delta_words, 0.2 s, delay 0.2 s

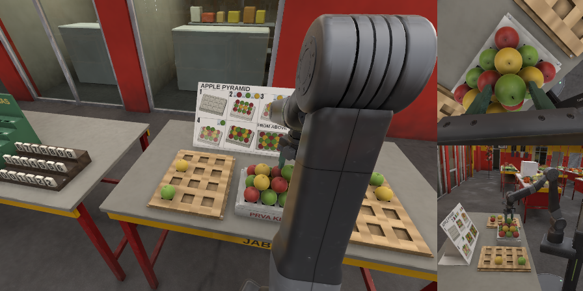R 246 491 523, 0 100 0, 55 0 -84, 67. Base. Camera 626, 0 59 81, 100 0 0

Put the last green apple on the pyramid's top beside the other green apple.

R left 3 up 18 B500500500
